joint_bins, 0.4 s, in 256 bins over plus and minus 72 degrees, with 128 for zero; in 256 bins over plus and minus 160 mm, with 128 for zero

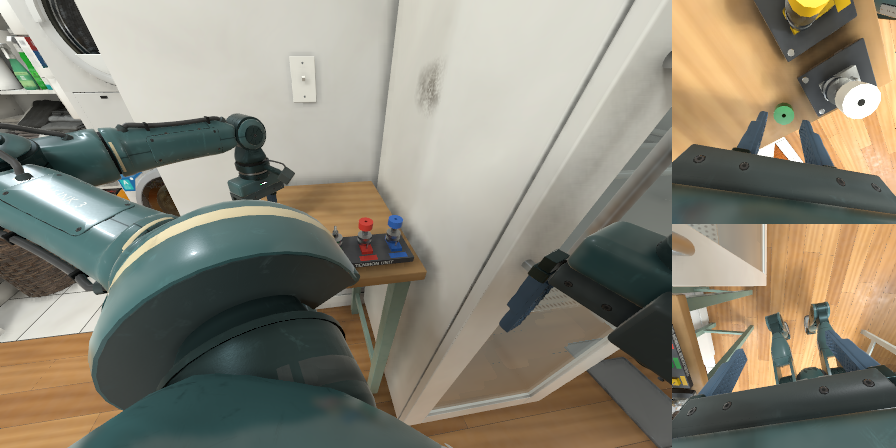R joints 111 5 -77 105 -66 98 -76, 283 56 167, 0 0 -100, 0 -100 0, 110. L joints 75 141 -77 118 102 -88 -84, 103 568 56, 0 -1 -100, -88 -47 0, 45. Torso joints 254. Base. Head 65 36. Camera 67 79 378, 34 73 -59, 90 -43 0

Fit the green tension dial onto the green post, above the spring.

128 128 128 128 128 128 128 255 128 128 127 128 128 129 128 105 128 128 128 128 128 128
